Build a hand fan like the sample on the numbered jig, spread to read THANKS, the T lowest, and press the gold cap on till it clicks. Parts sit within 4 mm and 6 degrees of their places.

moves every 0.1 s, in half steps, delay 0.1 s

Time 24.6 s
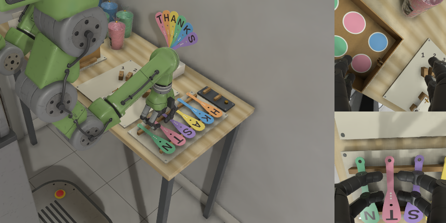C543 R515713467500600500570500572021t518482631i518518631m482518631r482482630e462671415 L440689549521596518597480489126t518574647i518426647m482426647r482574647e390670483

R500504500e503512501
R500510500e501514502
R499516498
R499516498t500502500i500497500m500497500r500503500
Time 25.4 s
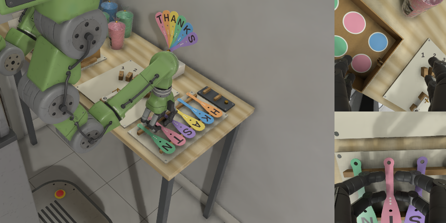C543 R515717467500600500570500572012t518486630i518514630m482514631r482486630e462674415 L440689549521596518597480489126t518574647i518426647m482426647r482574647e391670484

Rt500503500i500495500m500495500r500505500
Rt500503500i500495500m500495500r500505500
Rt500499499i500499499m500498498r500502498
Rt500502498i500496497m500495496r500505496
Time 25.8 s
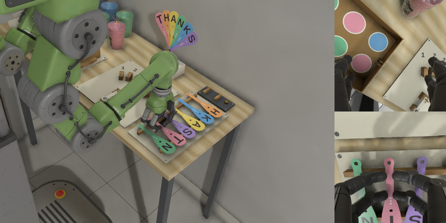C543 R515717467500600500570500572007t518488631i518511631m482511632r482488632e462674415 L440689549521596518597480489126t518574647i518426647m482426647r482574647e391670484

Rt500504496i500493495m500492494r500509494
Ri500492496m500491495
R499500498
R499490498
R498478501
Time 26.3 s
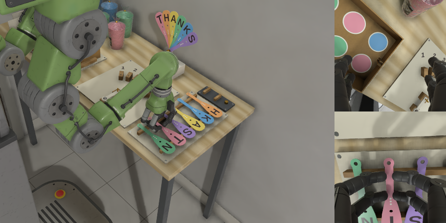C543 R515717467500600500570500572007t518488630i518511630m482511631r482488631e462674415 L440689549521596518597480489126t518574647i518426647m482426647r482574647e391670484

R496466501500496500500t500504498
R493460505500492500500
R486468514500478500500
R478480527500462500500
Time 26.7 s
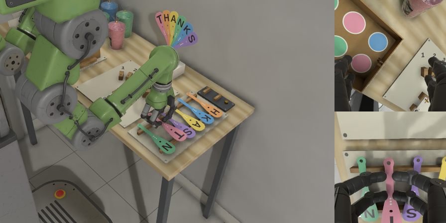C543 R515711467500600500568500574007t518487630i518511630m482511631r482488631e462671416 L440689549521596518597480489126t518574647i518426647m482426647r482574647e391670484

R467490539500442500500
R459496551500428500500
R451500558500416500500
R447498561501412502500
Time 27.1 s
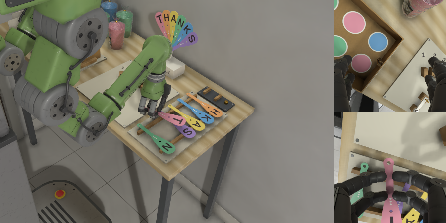C543 R509709475501600500535500594007t518487630i518511630m482511631r482488631e464669417 L440689549521596518597480489126t518574647i518426647m482426647r482574647e391670484

R449498561501412502500
R449498561500412500500
R447500561502410499500
R447498561503410501500
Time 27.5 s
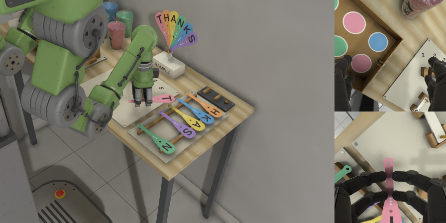C543 R498709488501600499473501596007t518487630i518511630m482511631r482488631e466667422 L440689549521596518597480489126t518574647i518426647m482426647r482574647e391670484

R447498561501410502500
R449498561501412502500
R449500561501412502500
R452498557503416501500
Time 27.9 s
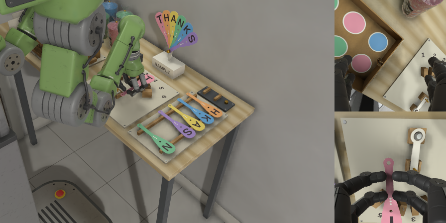C543 R488709501501600499420501560007t518487630i518511630m482511631r482488631e467665430 L440689549521596518597480490126t518574647i518426647m482426647r482574647e391670484

R460498548503428501500
R467500537502444499500
R478504523502464499500
R489506510501480502500
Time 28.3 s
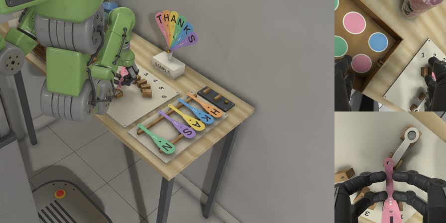C543 R479709512501600500401501512007t518487630i518511630m482511631r482488631e466663438 L440689549521596518597480489126t518574647i518426647m482426647r482574647e391670484

R497506503501492502500
R499506498
R499504498502500499500
hold
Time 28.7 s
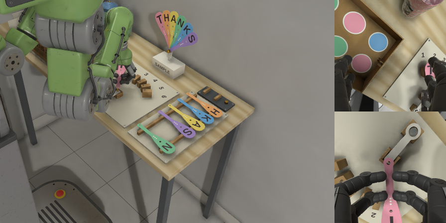C543 R477710514500600500400500502007t518487630i518511630m482511631r482488631e466663439 L440689549521596518597480490126t518574647i518426647m482426647r482574647e391670484

hold
hold
R499500498501502496500
R499502498500502494500
R499506498
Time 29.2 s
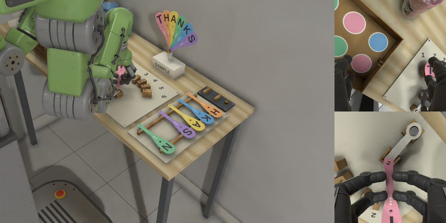C543 R478711514501600500400501503007t518487630i518511630m482511631r482488631e466663439 L440689549521596518597480490126t518574647i518426647m482426647r482574647e391670484

R499510498
R499514498t500505497m500492496r500510494
R499516498
R499512498501500497500
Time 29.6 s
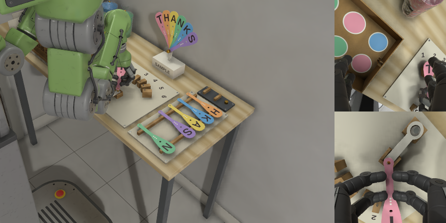C543 R478713514503600500400503503007t518487630i518511630m482511631r482488631e466664439 L440689549521596518597480490126t518574647i518426647m482426647r482574647e391670484

R499508498
hold
hold
hold
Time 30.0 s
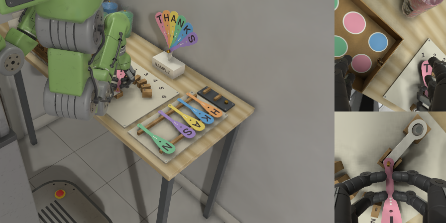C543 R478715514504600500400504503007t518488630i518511630m482511631r482488631e465665438 L440689549521596518597480489126t518574647i518426647m482426647r482574647e391670484

R499500498t500502498i500496498m500496498r500505497
R499502498t500499500i500499500m500499500r500501500
R499502498i500501500m500501500r500499500
Rt500498500i500502500m500502500r500498500
Rt500497500i500503500m500503500r500497500
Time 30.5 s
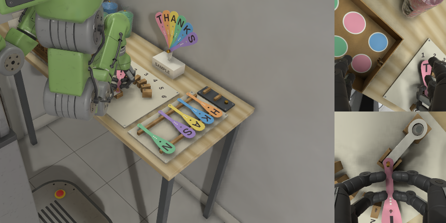C543 R477715514504600500400504503008t518487630i518511630m482511631r482488631e465665438 L440689549521596518597480489126t518574647i518426647m482426647r482574647e391670484

Rt500495500i500507500m500507500r500495500
Rr500495500
hold
R499498498
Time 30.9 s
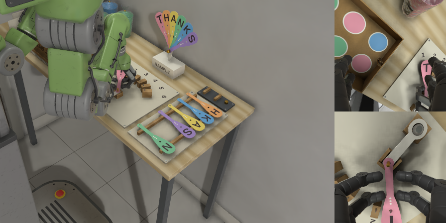C543 R477715514504600500400504503019t518482630i518517630m482517631r482483631e465665438 L440689549521596518597480489126t518574647i518426647m482426647r482574647e391670484

hold
R499492498
R499482498
R499472498500502500500
R501466497
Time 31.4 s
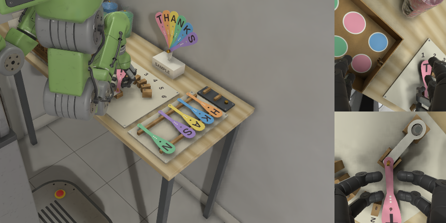C543 R477714514504600501400504503021t518481630i518518630m482518631r482481631e465665438 L440689549521596518597480489126t518574647i518426647m482426647r482574647e391670484

R511470496498510501500
R523482494498522501500
R542494493501540502500
R564498490501558502500
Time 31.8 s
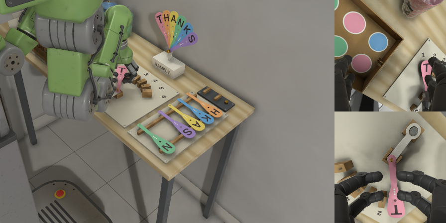C543 R480708514504600500401504511021t518481630i518518630m482518631r482481631e466663439 L440689549521596518597480489126t518574647i518426647m482426647r482574647e391670484

R582498486501574502500
R592498484500584500500
R596500483500588500500
R598498484502590499500
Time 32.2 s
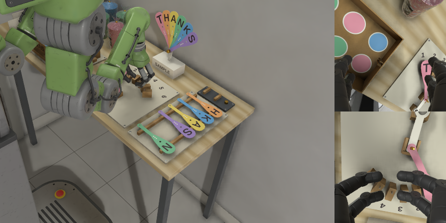C543 R495708511502600499418502557021t518481630i518518630m482518631r482481631e471664441 L440689549521596518597480489126t518574647i518426647m482426647r482574647e391670484

R598498484502590499500
R598498484502590499500
R596498485500590500500
R596498485501590497500
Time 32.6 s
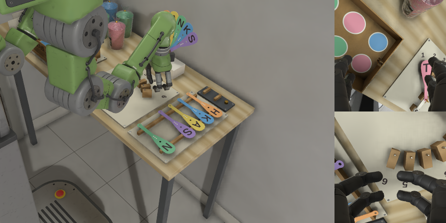C543 R516708508500600499469501595021t518481630i518518630m482518631r482481631e479664444 L440689549521596518597480489126t518574647i518426647m482426647r482574647e391670484

R596498485501590497500
R596498483501588497500
R588498484502580499500
R576502486501570497500
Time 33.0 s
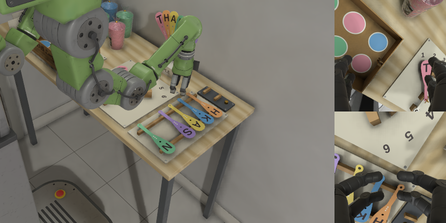C543 R536708505500600499533501594021t518481630i518518630m482518631r482481631e489663448 L440689549521596518597480489126t518574647i518426647m482426647r482574647e391670484

R558508490501554497500
R536518494501536497500
R516522497501518497500
R506520498
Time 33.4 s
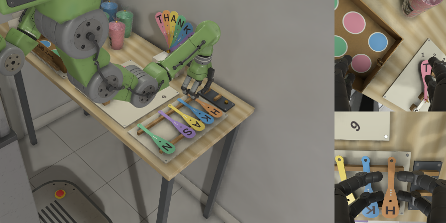C543 R549710503500600500567500574021t518481630i518518630m482518631r482481631e496662449 L440689549521596518597480489126t518574647i518426647m482426647r482574647e391670484

R499512498
R499504498500500500500
hold
hold
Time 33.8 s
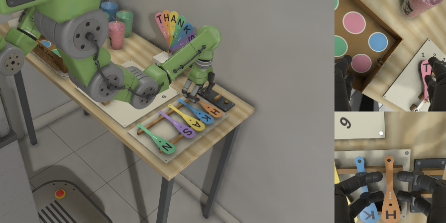C543 R550713503500600500569500572021t518481630i518518630m482518631r482481631e496663449 L440689549521596518597480489126t518574647i518426647m482426647r482574647e391670484

hold
R497498499
hold
R496498499
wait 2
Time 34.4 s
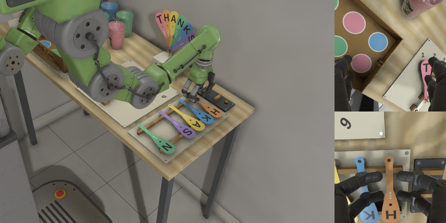C543 R550713503500600500570500572021t518481630i518518630m482518631r482481631e496663449 L440689549521596518597480489126t518574647i518426647m482426647r482574647e391670484

hold
R499504498
R499510498
R499514498
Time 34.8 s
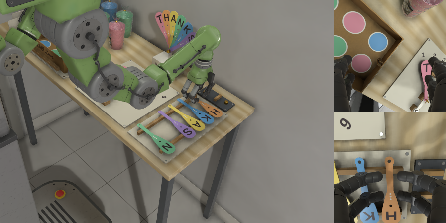C543 R550714503500600500570500572021t518481630i518518630m482518631r482481631e496663449 L440689549521596518597480489126t518574647i518426647m482426647r482574647e391670484

R499516498t500504501i500498501m500497500r500503500
R499512496t500506501i500495501m500495500r500505500
R499506498t500505500i500495500m500495500r500505500
Rt500504500i500495500m500495500r500505500
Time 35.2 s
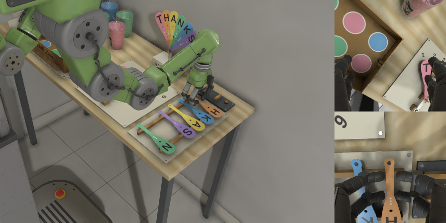C543 R550717503500600500570500572014t518486631i518515631m482515631r482484631e495664449 L440689549521596518597480489126t518574647i518426647m482426647r482574647e391670484

Rt500503500i500495500m500495500r500505500
Ri500495500m500495500r500505500
Rt500503500i500495500m500495500r500505500
Rt500500499i500498498m500497498r500503498
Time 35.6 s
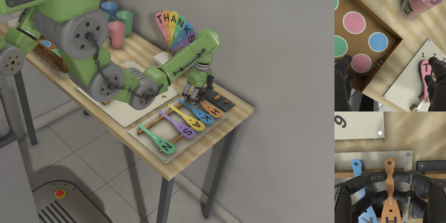C543 R550717503500600500570500572007t518488631i518511631m482511632r482488632e495664449 L440689549521596518597480489126t518574647i518426647m482426647r482574647e391670484

Rt500502497i500495496m500494496r500506496
Rt500504496i500492494m500491494r500509494
R497490499
R497478497i500492496
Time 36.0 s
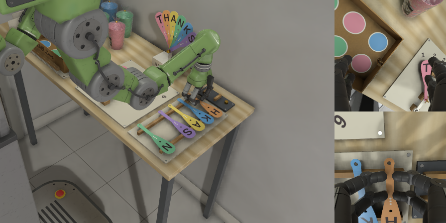C543 R550717503500600500570500572007t518488630i518511630m482511631r482488631e495664449 L440689549521596518597480489126t518574647i518426647m482426647r482574647e391670484

R496464499502496499500
R487460500500490500500
R467466503500476500500
R447478506500458500500
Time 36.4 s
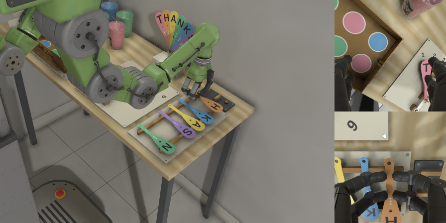C543 R548710503500600500566500575007t518488630i518511631m482511631r482488631e495663449 L440689549521596518597480489126t518574647i518426647m482426647r482574647e391670484

R425490510500438500500
R409496513498424501500
R398500513498418501500
R397500514498414501500e451500481 Le501502502
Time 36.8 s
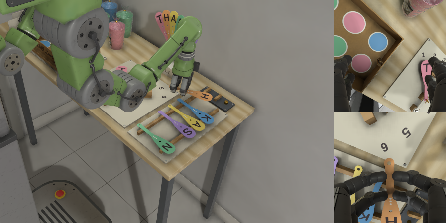C543 R532708506501600500525500597007t518488630i518511631m482511631r482488631e487665447 L440689549521596518597480490126t518574647i518426647m482426647r482574647e391670484

R395500514501412502500
R395500514501414502500
R397502514499414503500
R397498514498414501500
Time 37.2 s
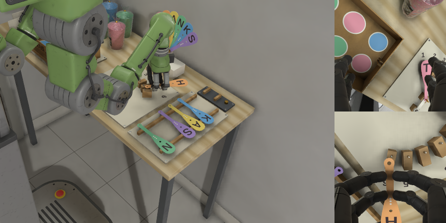C543 R510708509501600500464500593007t518488630i518511631m482511631r482488631e477665443 L440689549521596518597480490126t518574647i518426647m482426647r482574647e391670484

R397498514500414500500
R398500513501416502500
R410500511501426502500
R427502509501438502500
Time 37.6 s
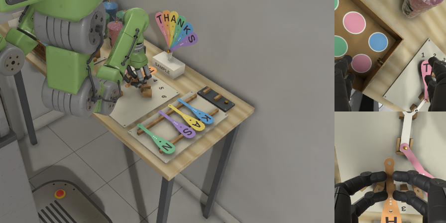C543 R489708512501600500417501556007t518488630i518511631m482511631r482488631e470665440 L440689549521596518597480490126t518574647i518426647m482426647r482574647e391670484

R451504507501458502500
R473508501499478503500
R489508500501490502500
R497506499
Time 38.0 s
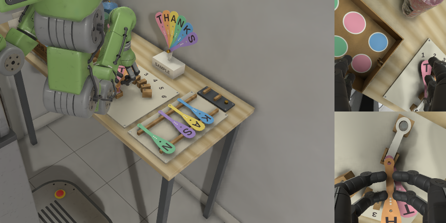C543 R480710513500600500405500532007t518488630i518511631m482511631r482488631e467665440 L440689549521596518597480490126t518574647i518426647m482426647r482574647e391670484

R499504498
R499500498500502500500
hold
hold
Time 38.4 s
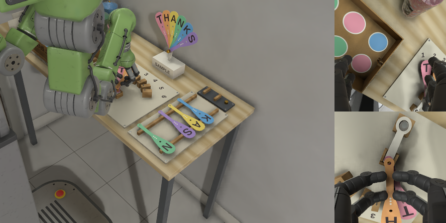C543 R480710513500600500405500532007t518488630i518511631m482511631r482488631e467665439 L440689549521596518597480489126t518574647i518426647m482426647r482574647e391670484

hold
hold
R501500497
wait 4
R501500497501500497500
R501504497
R499510498
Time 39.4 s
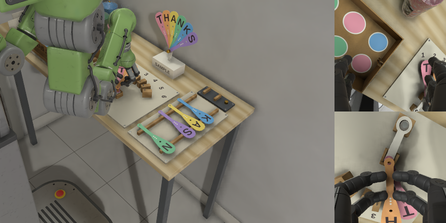C543 R480711513501600500405500532007t518488630i518511631m482511631r482488631e467665439 L440689549521596518597480490126t518574647i518426647m482426647r482574647e391670484

R499514498t500504498m500491494r500510494
R499514498
R499510498
R499506498
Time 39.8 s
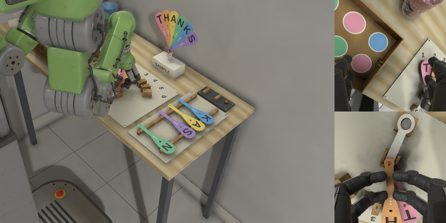C543 R480713513501600500405501532007t518488630i518511631m482511631r482488631e467667439 L440689549521596518597480489126t518574647i518426647m482426647r482574647e391670484

R499502498
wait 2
R499500498t500502499i500496498m500495497r500505497
R499502498t500500499i500499500m500499500r500501500
Rt500499500i500501500m500501500r500499500
